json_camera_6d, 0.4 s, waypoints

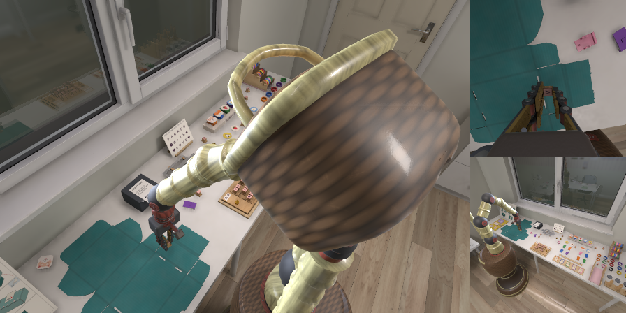R -248 309 1048, -12 68 72, 67 -48 56, 17. Base. Camera 1085, 7 -69 -72
{"arm": {"position": [-0.248, 0.309, 1.048], "rotation": [-0.728, -0.557, 0.399, 0.674, -0.476, 0.564], "gripper": 0.017}, "base": [0.000, 0.000, 0.000]}

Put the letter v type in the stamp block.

{"arm": {"position": [-0.133, 0.243, 1.121], "rotation": [-0.337, -0.730, 0.595, 0.939, -0.214, 0.270], "gripper": 0.012}, "base": [0.000, 0.000, 0.000]}
